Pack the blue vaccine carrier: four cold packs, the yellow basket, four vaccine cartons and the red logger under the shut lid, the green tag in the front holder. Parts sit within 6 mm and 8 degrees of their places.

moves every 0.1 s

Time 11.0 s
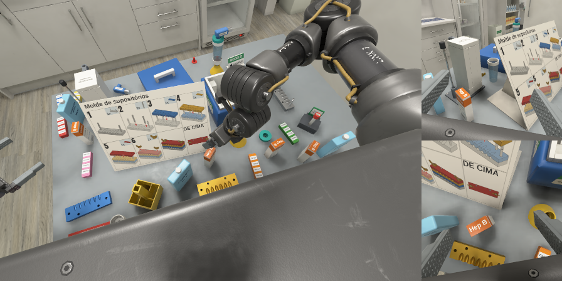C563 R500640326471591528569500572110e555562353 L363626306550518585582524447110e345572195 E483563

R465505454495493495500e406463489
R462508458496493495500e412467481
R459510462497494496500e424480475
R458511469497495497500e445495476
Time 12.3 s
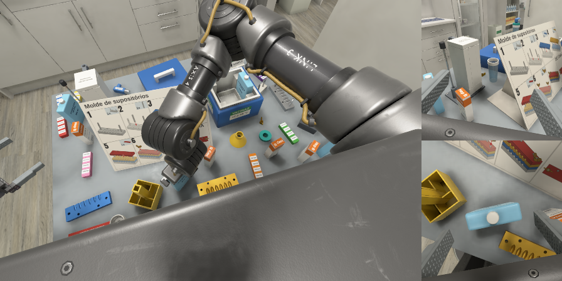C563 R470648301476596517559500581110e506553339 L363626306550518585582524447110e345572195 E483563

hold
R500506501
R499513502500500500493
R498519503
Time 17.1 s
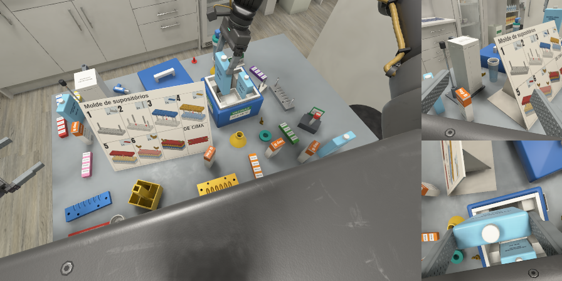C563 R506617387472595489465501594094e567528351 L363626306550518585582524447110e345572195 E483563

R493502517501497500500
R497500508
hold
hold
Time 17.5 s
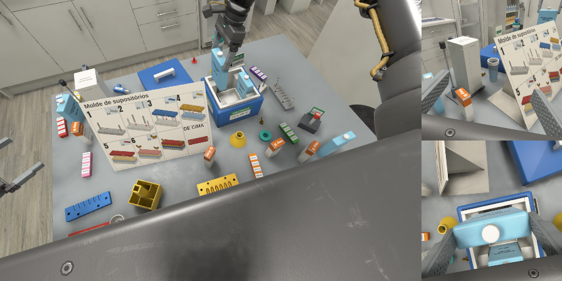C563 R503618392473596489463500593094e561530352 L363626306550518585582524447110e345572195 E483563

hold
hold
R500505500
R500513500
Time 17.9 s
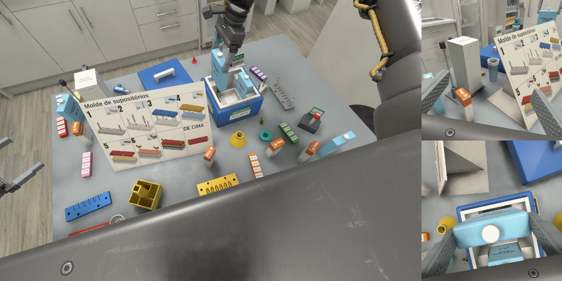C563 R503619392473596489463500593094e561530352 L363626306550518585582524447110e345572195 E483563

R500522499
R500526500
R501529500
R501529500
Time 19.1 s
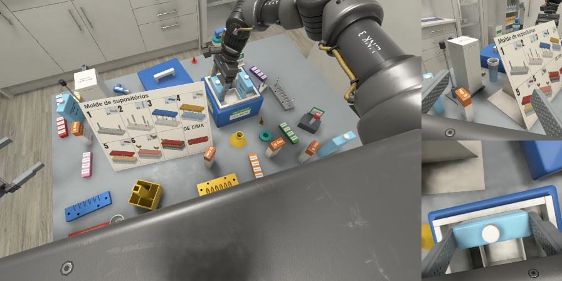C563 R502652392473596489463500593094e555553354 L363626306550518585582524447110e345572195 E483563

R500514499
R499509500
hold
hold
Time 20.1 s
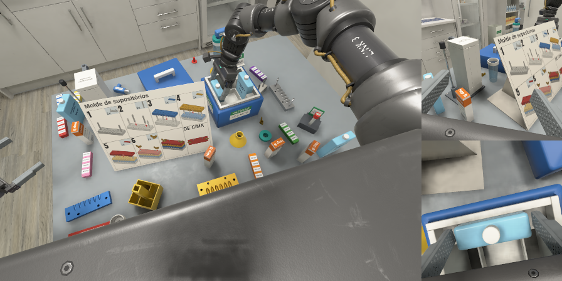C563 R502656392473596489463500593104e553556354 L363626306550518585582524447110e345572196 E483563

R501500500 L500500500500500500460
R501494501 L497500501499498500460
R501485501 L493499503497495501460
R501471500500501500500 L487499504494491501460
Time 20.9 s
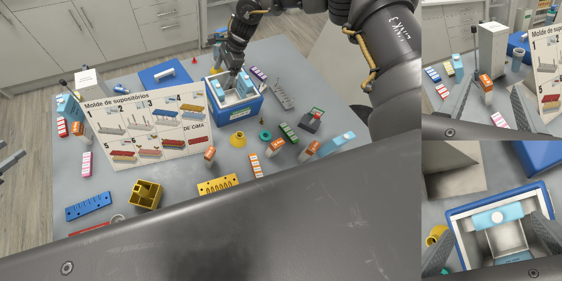C563 R507638391468594492474500597104e565545354 L351626310527533590593517466053e343564196 E483563

R523485494499517506500 L476499508489484500500
R523488493499517506500 L476499507489484499500
R523488493499517506500 L474499507489484498500
R523488493499518506500 L475500506489484498500
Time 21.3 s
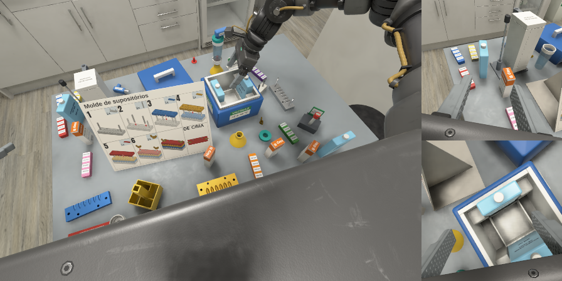C563 R516633388459591500498500600104e584544350 L341625312507547588598511486053e342560197 E483563

R523488493500518507500e546498483 L475499506489485497500
R524488494501518507500e544498481 L476499506489484497500
R524488494501517506500e541501480 L477499506490485496500
R524488494501518506500e540503478 L477499506490485496500
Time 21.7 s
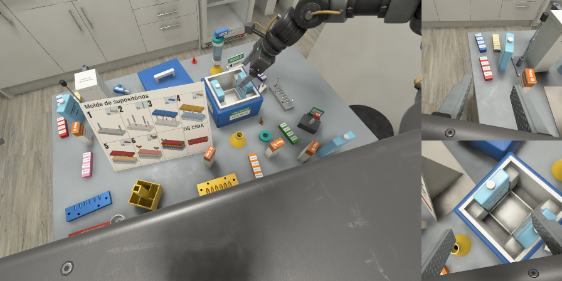C563 R526628386453587512524500597104e602544342 L331625315492560580600505507053e342563199 E483563

R524488494501518506500 L477500505490485495500
R524487495502518506500 L479499504491487495500
R525488495503517506500 L483500503493489496500
R525488494503517506500 L489499502495493497500
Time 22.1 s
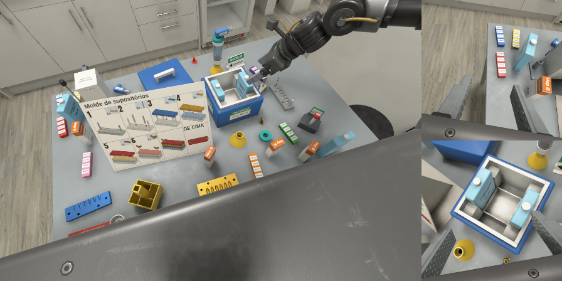C563 R536623383450582528548500588104e618545332 L323625317482569570597501524053e342569205 E483563

R525488494503518505500 L494500501497495498500
R525488494503518505500 L497499501
R525488495504518505500
R523489495504515504500
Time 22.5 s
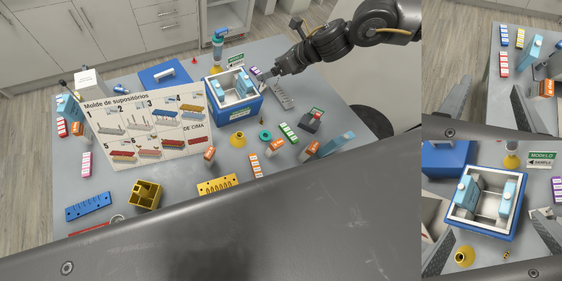C563 R546618381454577544569500572104e629546321 L322625317481570568596500527053e342571208 E483563

R519491496503513503500
R514493498502510502500
R508496499502506501500
hold
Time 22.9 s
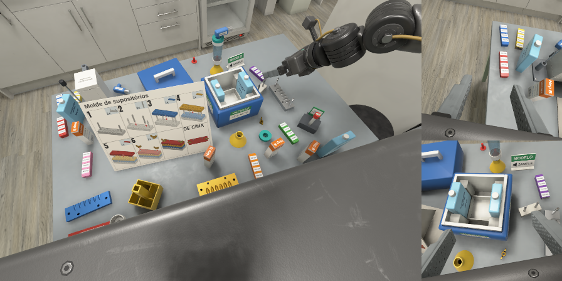C563 R551615380458574552577500563104e634547315 L322625317481570569596500527053e342571208 E483563

R501500500
hold
hold
B503500495
B512500481
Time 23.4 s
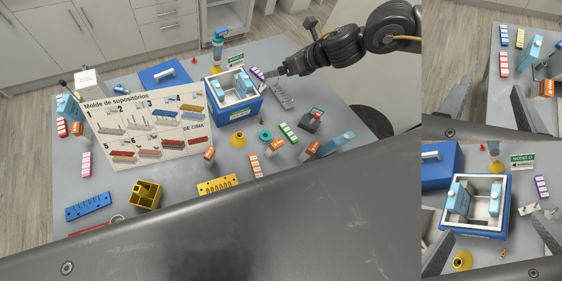C563 R552615380458574552577500563104e634547315 L322625317481570569596500527053e342571208 E483563

B524499462
R501502503 L501502505499500500500 B534498447
R502504506 B538498443
L501501506 B535499449
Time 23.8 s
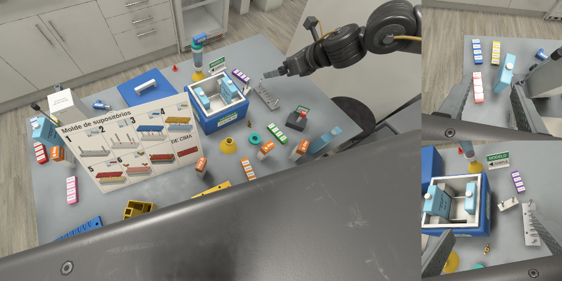C563 R552615380458574552577499563104e635547314 L322625317481571568596500526053e342571208 E483563

B526499462
L500497494 B514500478
R499495493 L500497491
L499498492
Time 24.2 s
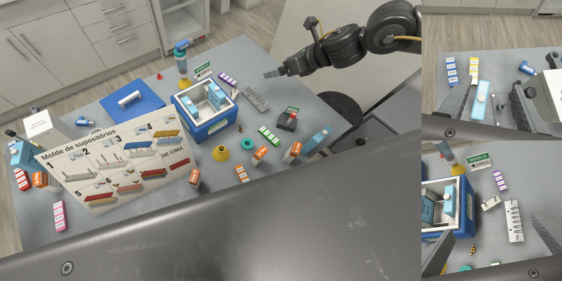C563 R552615380458574552577500564104e634547314 L322625317481571568596500527053e342571208 E483563

hold
hold
hold
hold
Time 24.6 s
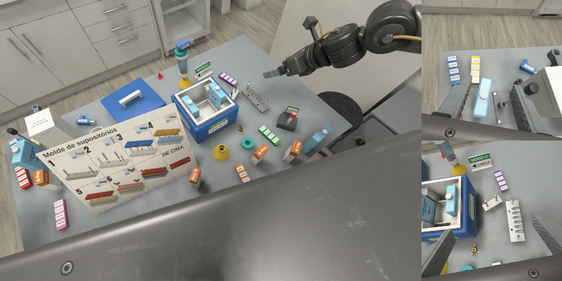C563 R552615380458574552577500563104e634547314 L322625317481571568596500527053e342571207 E483563

hold
hold
hold
L500500501
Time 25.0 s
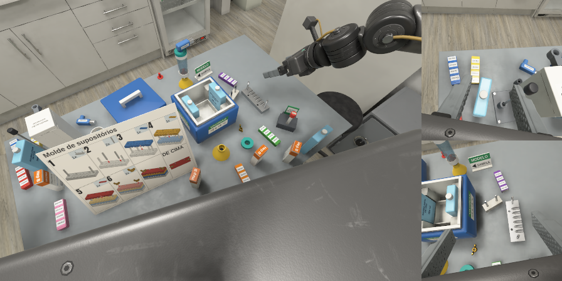C563 R552615380458574552577500563104e634547315 L322625317481571568596500527053e342571208 E483563

L500500501 E504498
E524491
E554480
E584470
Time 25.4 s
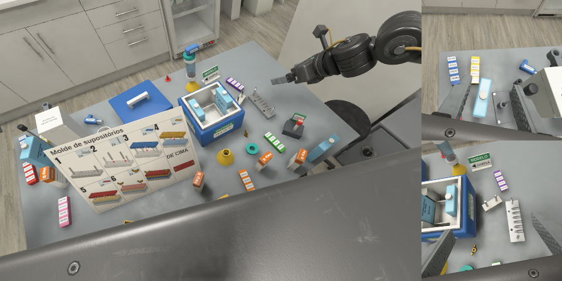C561 R563616375462574555582500557104e640547303 L329625330487571570598500519053e340571220 E488561

E600464
E594466
E567476
hold
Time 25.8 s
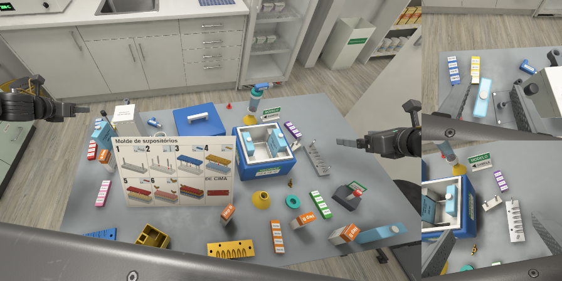C553 R611618337486574565598500522104e655550242 L377628384514571569598500480053e346574278 E510553

hold
hold
hold
hold
hold
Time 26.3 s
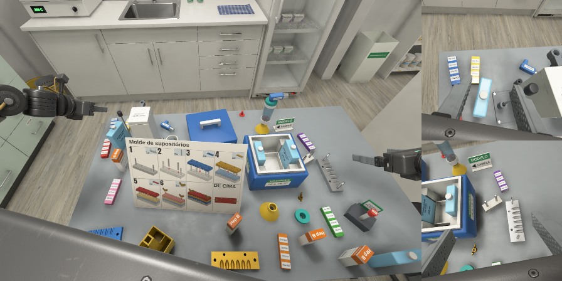C552 R617618331489574566599500517104e656550233 L385628390518571568597500475053e349574285 E513552

L500506500
L500515500
L499529500
L498538500500499500500
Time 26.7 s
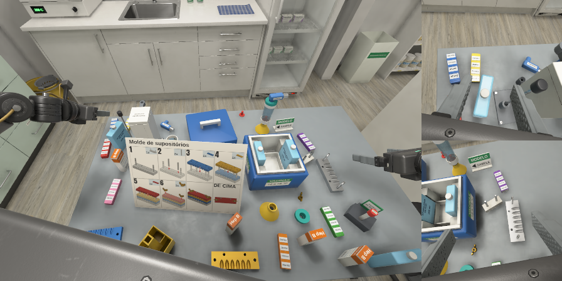C552 R617618331489574566599500517104e656550233 L385636390518571568597500475053e350577285 E513552

L498541499
L498536499
L499527499
L500516499
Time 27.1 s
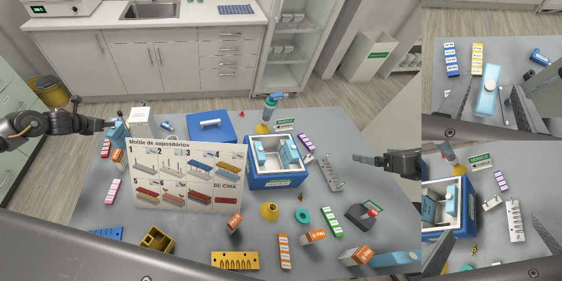C552 R617618331489574566599500517104e656550233 L385649390517571569597500476053e353585285 E513552

L500507499
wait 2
L500500500
hold
L501503502
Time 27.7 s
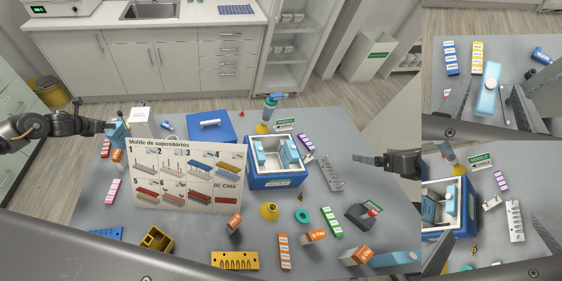C552 R617618331489574566599500517104e656550233 L385651390517571569597500476053e353586285 E513552

L502509505
L503515508500501500487
L504520510
L504521509
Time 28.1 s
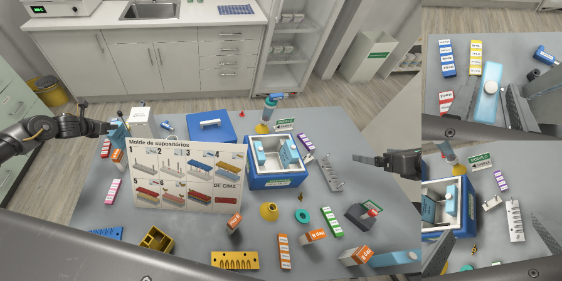C552 R617618331489574566599500517104e656550233 L386657393518571568597500475040e356591287 E513552

L502521506
L501516504
L501512502
L500506501
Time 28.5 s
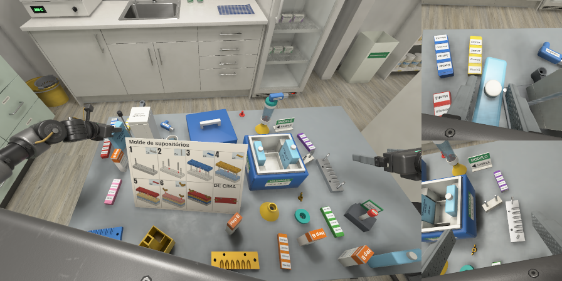C552 R617618331489574566599500517104e656550233 L387664395518571568597500475040e360596289 E513552

hold
hold
L500500500500500500460
hold
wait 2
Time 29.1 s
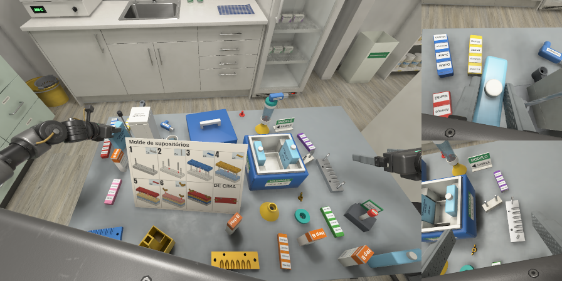C552 R617618331489574566599500517104e656550233 L387664395518571568597500475031e360596289 E513552

hold
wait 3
L500492500
L500482500
L500465501
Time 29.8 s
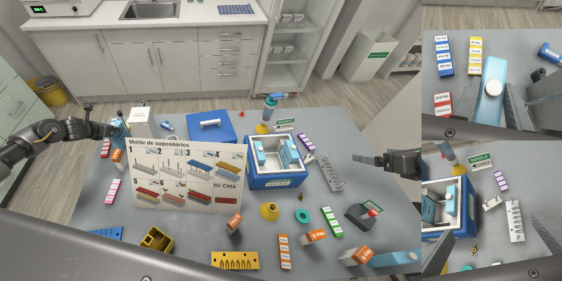C552 R617618331489574566599500517104e656550233 L386661395518571568597500475031e359595289 E513552

L501452500
L500443500
L500440499
L500440500
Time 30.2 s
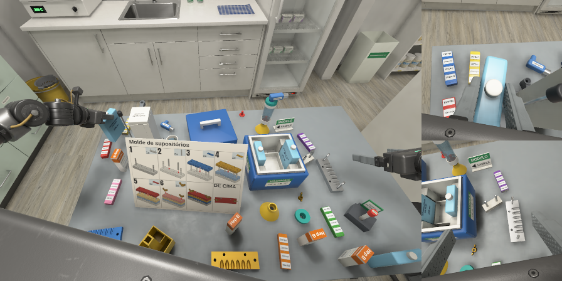C552 R617618331489574566599500517104e656550233 L387640395518571568597500475031e354583289 E513552

L500440500
L500441500
L501440500
L507441499501501500500
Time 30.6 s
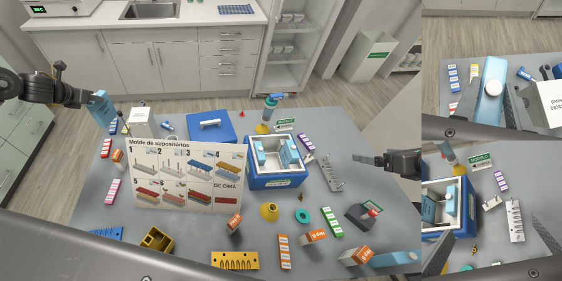C552 R617618331489574566599500517104e656550233 L387616395518571568597500475031e351572291 E513552

L515443499501503500500
L528449498500505500500
L541459497500506499500
L551471497501508499500e514493525
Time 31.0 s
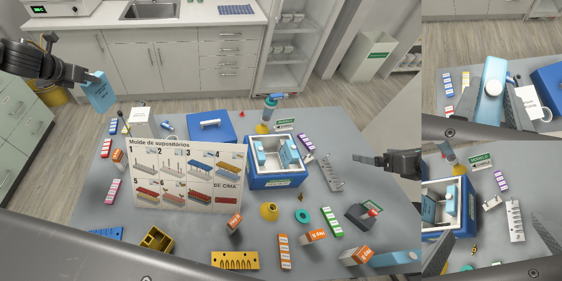C552 R617618331489574566599499517104e656550233 L397596394522571567595500470031e354569299 E513552

L557481496501509500500e512487523
L559489495500510500500e513487523
L560494494500510500500e516489524
L560497494500510499500e518491524
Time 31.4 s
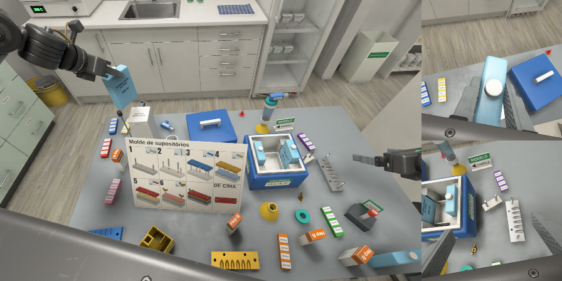C552 R617618331489574566599500517104e656550233 L420591392530571564590500457031e360564308 E513552

L560499494500510500500e521492526
L559499494500510500500e524495527
L559498494501510500500e525493526
L559498494501510499500e529495526
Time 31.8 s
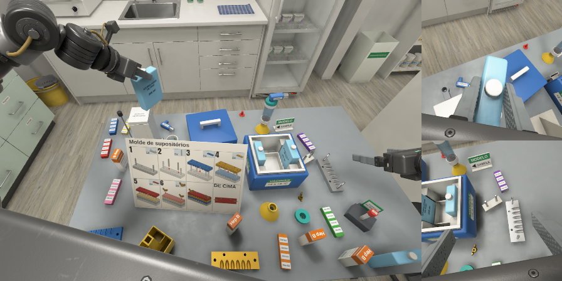C552 R617618331489574566599500517104e656550233 L445591390539571559584500445031e369561319 E513552

L558499493500509500500e532497527
L559499493500509500500e532492526
L558499494500510500500e533491524
L559498494500510499500
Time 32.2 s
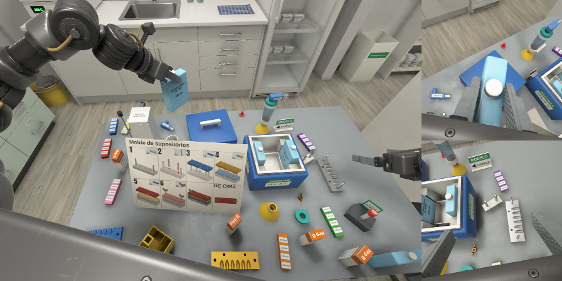C552 R617619331489574566599500517104e656550233 L469592388546571553575500434031e383559330 E513552

L559498494500509499500
L558498494500509500500
L558498493501510500500
L558498493501510500500
